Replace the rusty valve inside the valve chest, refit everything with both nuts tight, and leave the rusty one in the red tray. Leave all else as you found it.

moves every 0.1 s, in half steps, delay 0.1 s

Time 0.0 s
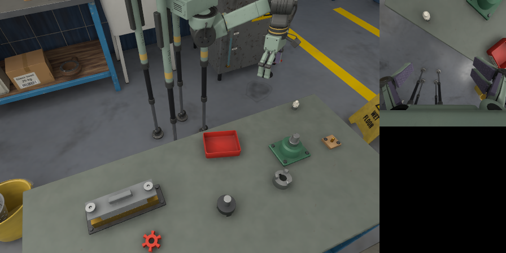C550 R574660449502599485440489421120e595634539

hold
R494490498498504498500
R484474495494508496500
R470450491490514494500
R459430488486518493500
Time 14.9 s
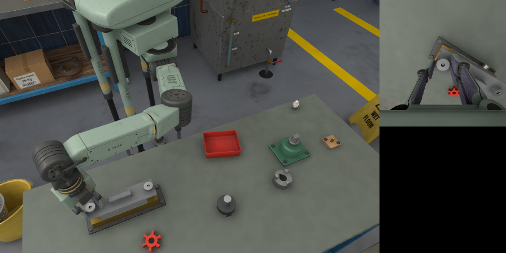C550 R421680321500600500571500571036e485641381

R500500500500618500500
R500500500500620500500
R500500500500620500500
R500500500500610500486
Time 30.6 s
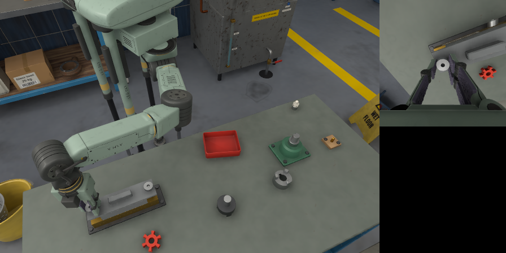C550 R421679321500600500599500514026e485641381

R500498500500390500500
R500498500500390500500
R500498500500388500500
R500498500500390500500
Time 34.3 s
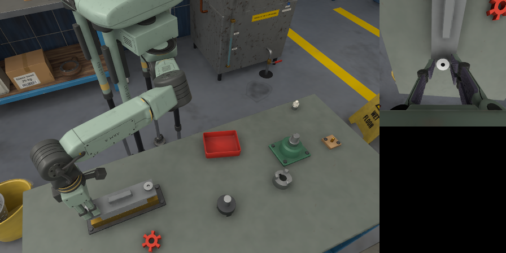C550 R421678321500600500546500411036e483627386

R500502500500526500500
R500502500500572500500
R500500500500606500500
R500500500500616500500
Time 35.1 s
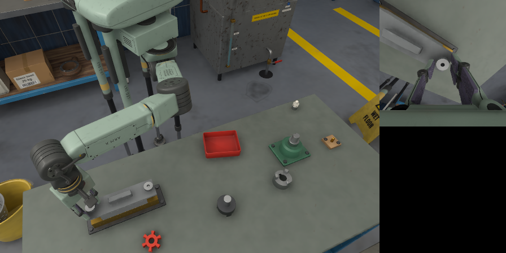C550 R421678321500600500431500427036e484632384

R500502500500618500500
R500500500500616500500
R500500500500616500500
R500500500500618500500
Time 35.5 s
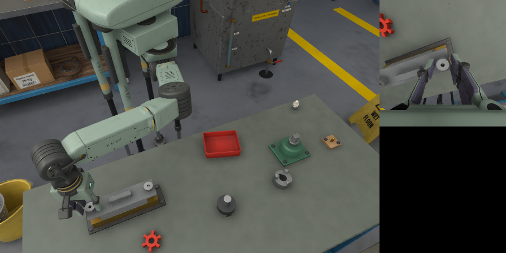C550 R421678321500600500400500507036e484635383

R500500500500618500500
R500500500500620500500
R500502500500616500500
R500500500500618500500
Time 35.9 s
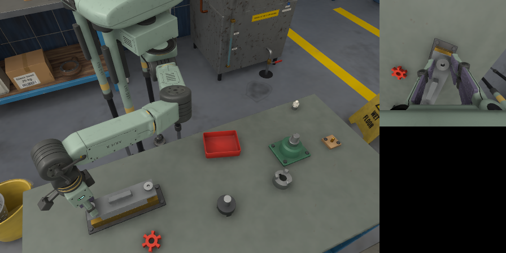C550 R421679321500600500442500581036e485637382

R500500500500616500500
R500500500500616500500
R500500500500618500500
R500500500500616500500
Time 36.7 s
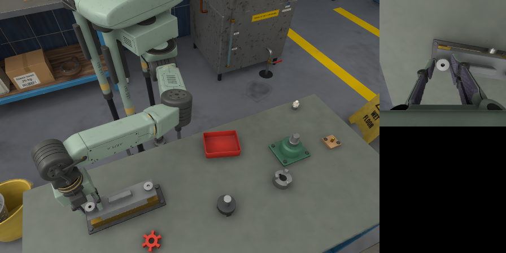C550 R421679321500600500591500543036e485641381

R500500500500620500500
R500500500500618500500
R500500500500590500486
R500500500500542500500
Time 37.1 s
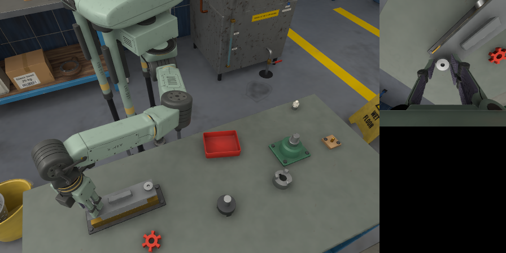C550 R421679321500600500591501459036e485642381

hold
R500500500
hold
hold
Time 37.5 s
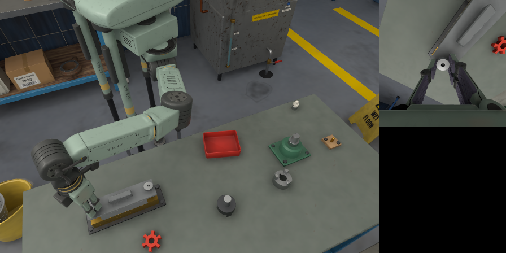C550 R421679321500600500586501449026e485642380

R500500500500474498495
R500500500500428498500
R500500500500394500500
R500500500500382500500
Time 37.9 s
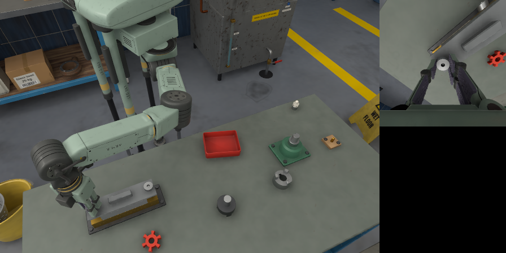C550 R421679321500600500598500483026e484642381

R500500500500384500500
R500500500500382500500
R500500500500382500500
R500500500500382500500
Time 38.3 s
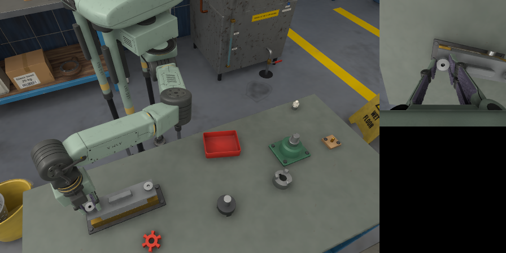C550 R421679321500600500577500564026e485639381

R500500500500382500500
R500500500500382500500
R500500500500384500500
R500500500500382500500
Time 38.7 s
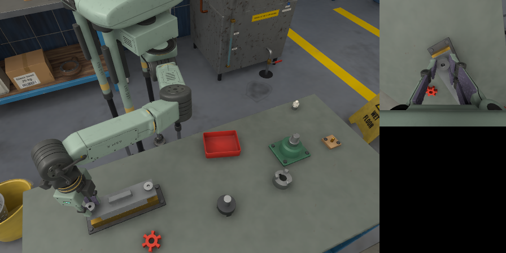C550 R421678321500600500499500600026e485637382

R500500500500384500500
R500500500500382500500
R500500500500384500500
R500500500500382500500
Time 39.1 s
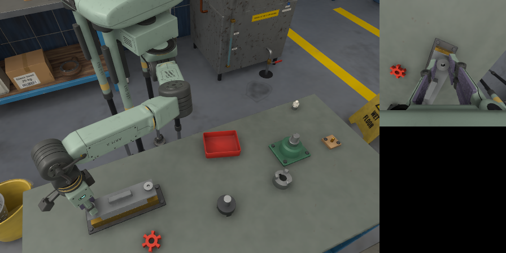C550 R421678321500600500422500563026e485634383

R500500500500384500500
R500500500500384500500
R498500500500380500500
R498500500500382500500
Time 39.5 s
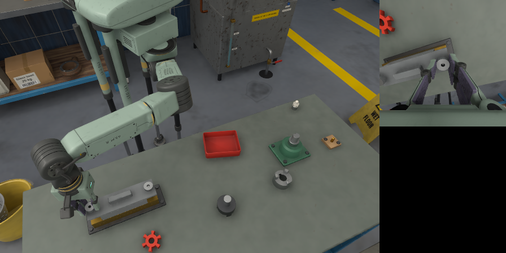C550 R421678321500600500402500480026e484630385

R500500500500384500500e500500500
R500498500500384500500
R500498500500382500500e500500500
R500498500500384500500e500504498
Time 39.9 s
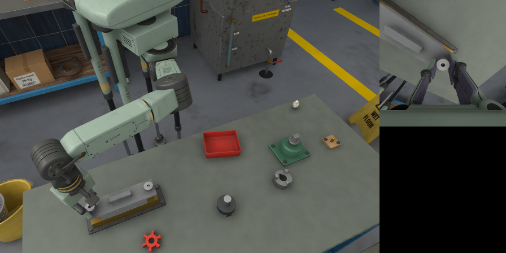C550 R421678321500600500452500412026e484629385

R500498500500382500500
R500498498500382500500
R500498500500410500500
R500500500500454500500
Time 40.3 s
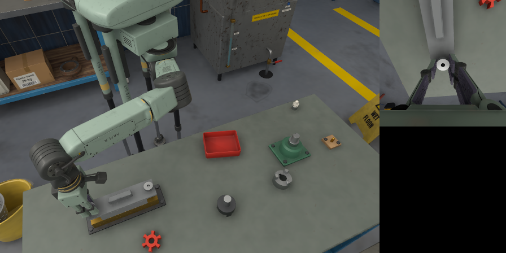C550 R421678321500600500535500406026e483627386

hold
hold
R500490500500522500500
R496480502500544500500
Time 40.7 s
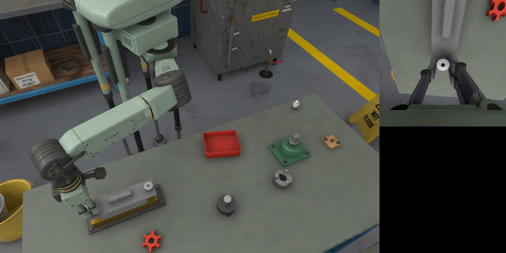C550 R421678321500600500544500410026e483626386

R479472513500564500500
R455470526500578500500
R434480537500586500500
R420496544500588500500
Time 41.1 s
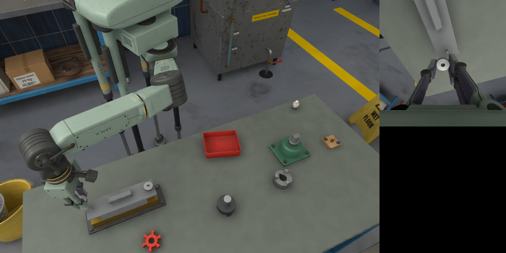C550 R414672325500600500494500400026e480626386

R424514541500588500500
R434530537500590500500
R453550526500590502500
R471566515500588502500
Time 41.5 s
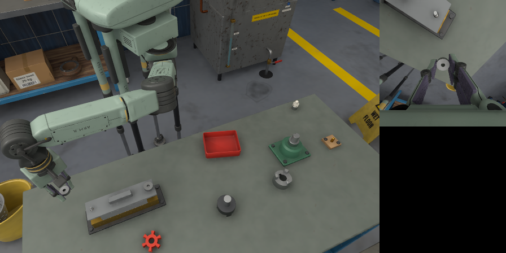C550 R399676334501600500433500426026e473629384

R486576509500582500500
R494576504500572500500
R500562500500554500500
R500546500500540502500
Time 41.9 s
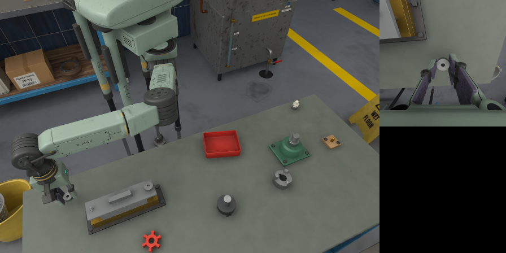C550 R396692335500600500403500475026e474638380

R500530500500528500500
R500520500500518500500
R500510500500508500500
R500502500500502500516
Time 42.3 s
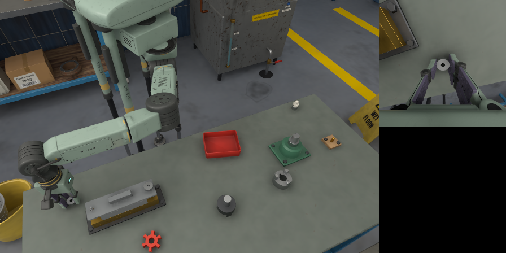C550 R396699335500600500400500494026e475642379

R500500500
hold
hold
hold
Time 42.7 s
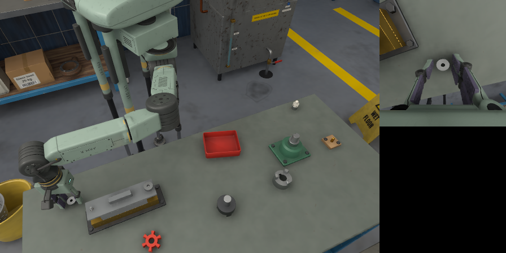C550 R396699335500600500400500494042e475643379

hold
hold
hold
R500502500
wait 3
R500482500500510500500
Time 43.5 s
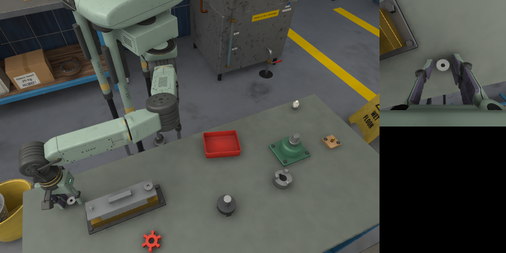C550 R396699335500600500400500494042e475643379

R500458500500520500500
R500432500500530500500
R504412500500536500500
R520404501500544500500
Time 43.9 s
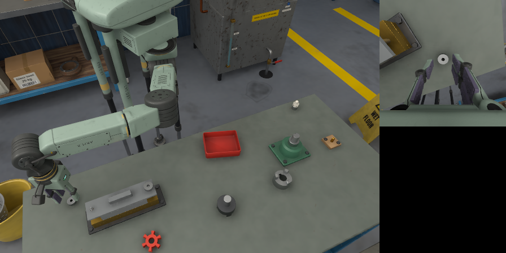C550 R396688335500600500401500511042e474639380

R542410502500550500500
R574438503500552500500
R600470502502550500500
R612490503502546500500e593512518
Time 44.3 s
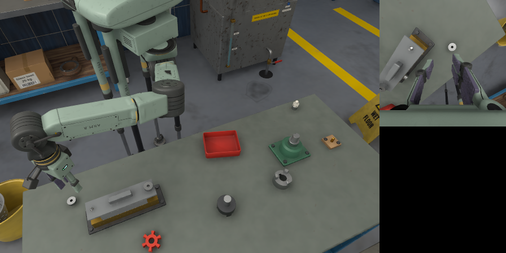C550 R408672336500600500411500546042e480632383

R614500503500544498500
R612502503500544498500
R612502505502542500500
R614502505502544500500
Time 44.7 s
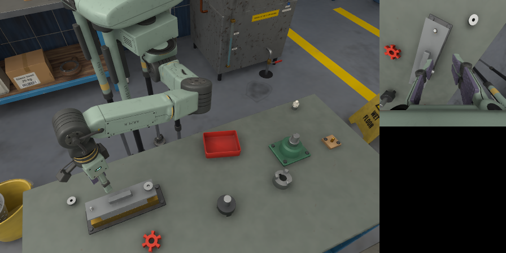C550 R433671336500600500432500574042e500635388

R610504503500544498500e572504541
R598512504500542498500e566498545
R582522502502538500500e554504538
R554530502502532500500e537516522
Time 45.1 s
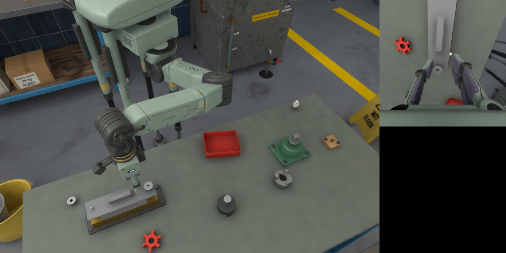C550 R455673337500600500458500591042e517636397

R530532501500524498500e522522509
R512528499500516498500
R504520500500510500500
R500512500
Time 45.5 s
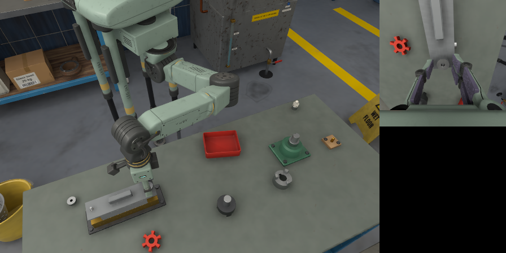C550 R461679337500600500474500597042e522640400

R500504500
hold
hold
R502500500500500500494
R504500502500500500474
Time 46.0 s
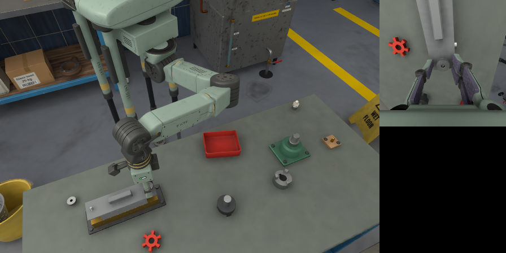C550 R461680337500600500475500597042e523641400

hold
R500500500
hold
hold
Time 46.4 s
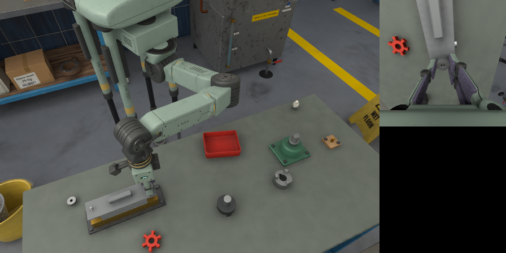C550 R462680338500600500475500597027e523641400

hold
R500500500500498500500
R500500500500482500500
R498500500500458500500
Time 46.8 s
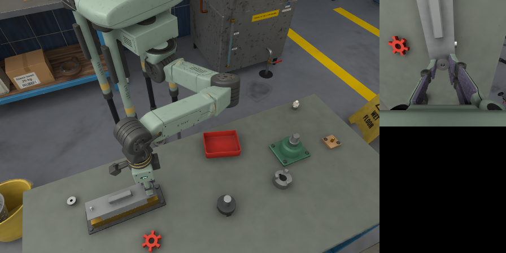C550 R462680338500600500473500596026e523641400

R498500500500430500500
R498500500500406500500
R500500498500398500500
R500500498500398500500
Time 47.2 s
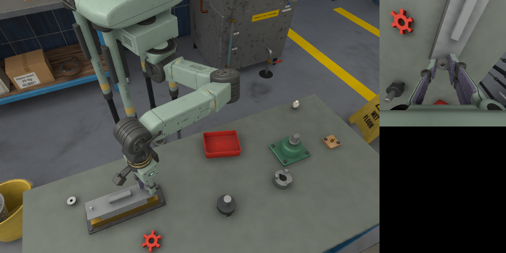C550 R462680338500600500425500566026e523638401

R500500498500396500500
R500500498500396500500
R500500498500394500500
R500500498500394500500e494482506
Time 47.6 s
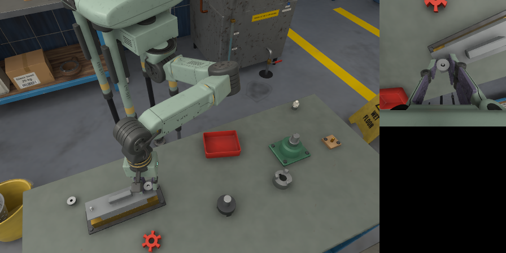C550 R462680338500600500400500494026e522632403

R500500498500394500500e498502498
R500500498500392500500
R500500498500396498500e500498500
R502500498500394498500e500504496
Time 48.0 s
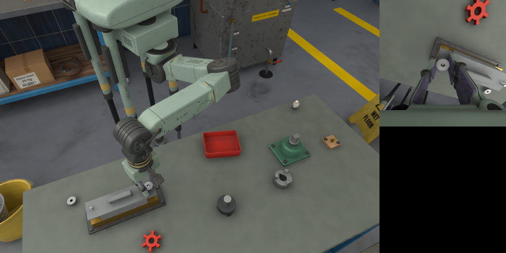C550 R462680338500600500435500424026e522630404

R502500498500396500500e500500500
R502500498500394500500e500504498
R502500498500392498500
R502500498500402498500e494484504
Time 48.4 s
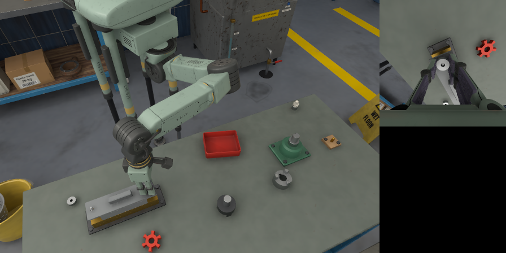C550 R462680338500600500507500400026e522630404

R502500498500436500500
hold
hold
hold
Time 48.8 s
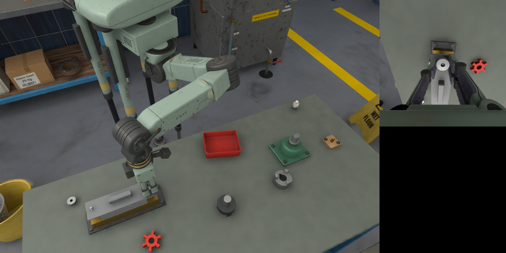C550 R462680338500600500544500410026e521628405

R502500500500500500510
hold
hold
hold
hold
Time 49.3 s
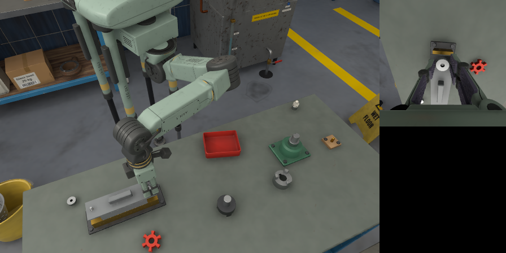C550 R462680338500600500544500410036e522628405

hold
R500500500500526500500
R500500500500574500500
R500500500500608500500
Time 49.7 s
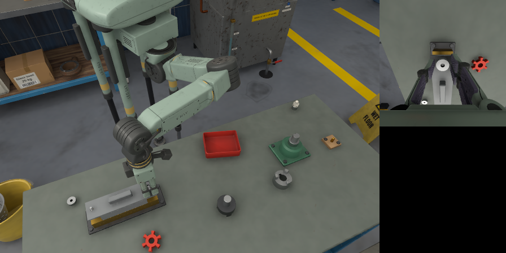C550 R462680338500600500530500405036e522629405

R500500500500616500500
R500500500500616500500
R500500500500616500500
R500502498500618500500e501532486
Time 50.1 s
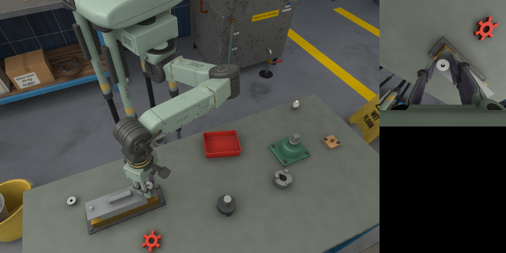C550 R462680338500600500447500415036e523634403

R500502500500618500500
R500500500500616500500e500504498
R500500500500616500500
R500498500500618500500
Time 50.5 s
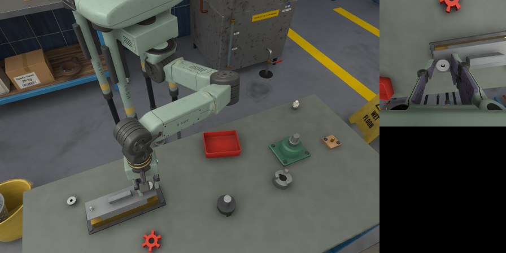C550 R462680337500600500401500488036e523639401

R500500500500616500500e500498502
R500500500500618500500e500488506
R500500500500616500500
R500500500500618500500e502500502
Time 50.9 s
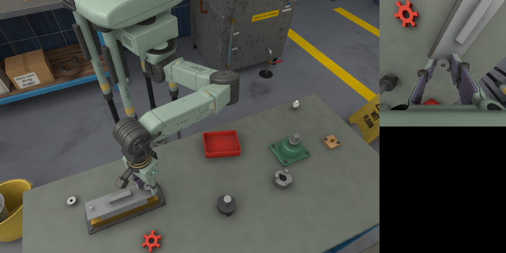C550 R462680338500600500428500569036e523639401

R500502500500618500500e500494502
R500500500500616500500
R500500500500616502500e500496502
R500500500500616500500
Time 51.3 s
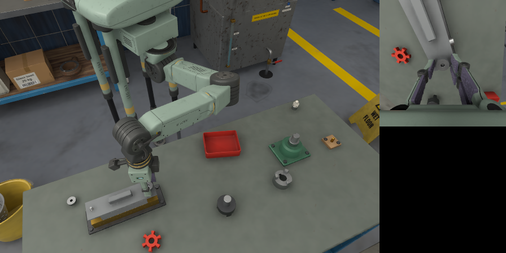C550 R462680338500600500507500600036e523640400

R500498500500618500500e500506498
R498500500500618500500e500494502
R502500500500618500500
R500500500500620500500
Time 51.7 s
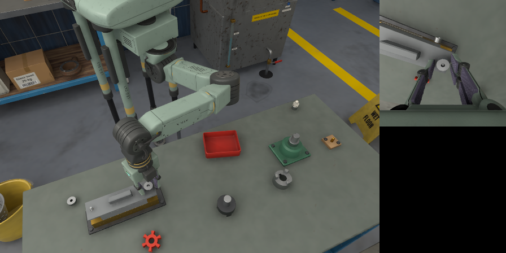C550 R462680338500600500581500558036e523639401

R500502498500618500500e498496500
R500502500500618500500
R500498502500618500500
R500500500500590500486
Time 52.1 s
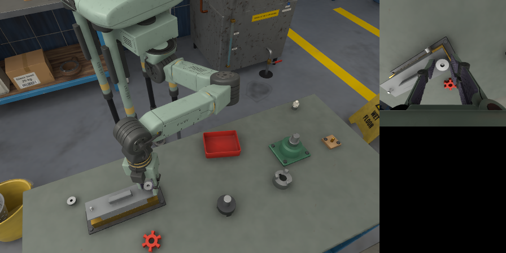C550 R462680338500600500596500474036e523640401

R500500498500544500500
R500500500500512500500
hold
hold
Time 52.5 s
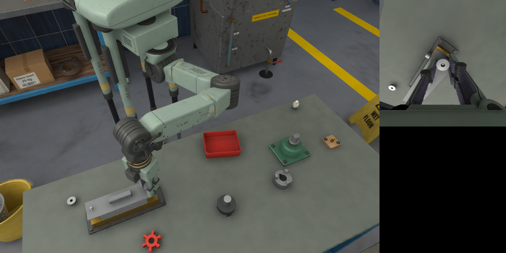C550 R462680338500600500584500446027e523642400

hold
R502500500500474498495
R502498500500430498500e498474508
R502498500500400500500
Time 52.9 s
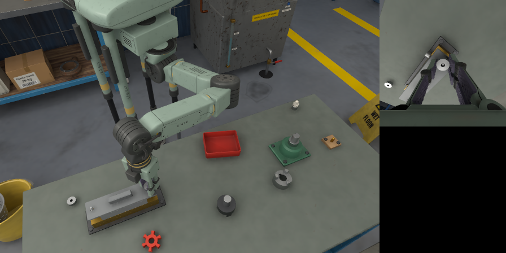C550 R462680337500600500591500458026e523642400

R502498500500390500500
R502498500500390500500
R500498500500390500500
R500498500500390500500
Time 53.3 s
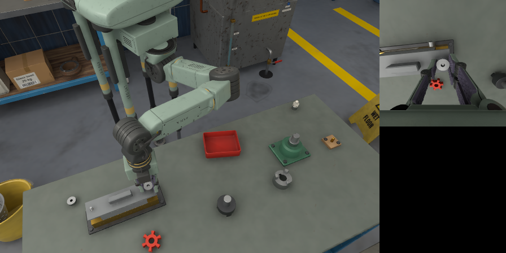C550 R462680337500600500593500536026e523636402

R500498500500388500500
R500498500500390500500
R500498500500388500500e498492502
R500498500500390500500
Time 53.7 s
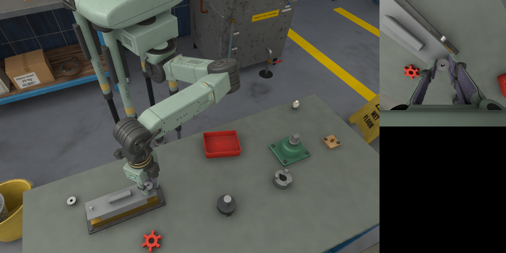C550 R462680337500600500535500594026e522630404

R500498500500390500500e498494502
R500498500500388500500e500502498
R500498500500392500500
R500498500500392500500e500504498
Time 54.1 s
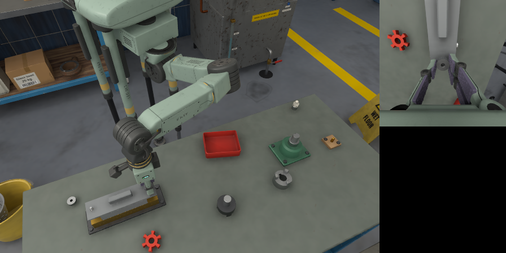C550 R462680338500600500455500589026e522630404

R500498500500390500500
R498498498500388500500e500506498
R500498498500390500500e500504498
R500498498500390500500e500500500
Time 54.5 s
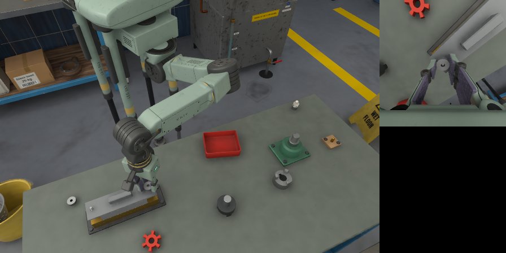C550 R462680338500600500404500527026e522630404

R500498498500390500500e500502498
R500498498498390498500
R500498498498390498500e498498500
R500498498500390498500e500504498
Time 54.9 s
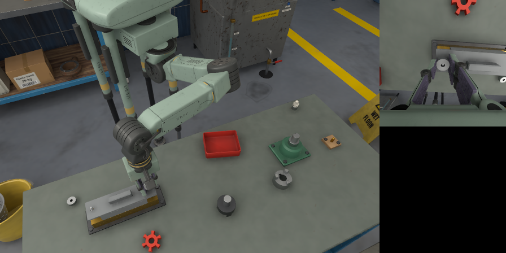C550 R462680338500600500415500448026e522630404

R500498498500390500500e498498498
R500498498500390500500e500500500
R502498498500392498500
R502498498500392498500
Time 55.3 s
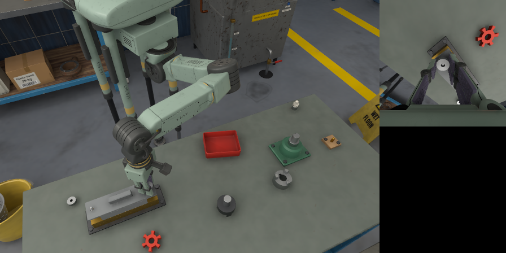C550 R462680338500600500481500402026e522630404

R502498498500388498500e498490504
R502498498500412500500e502508496
R502498500500458500500
R502498500500490500500
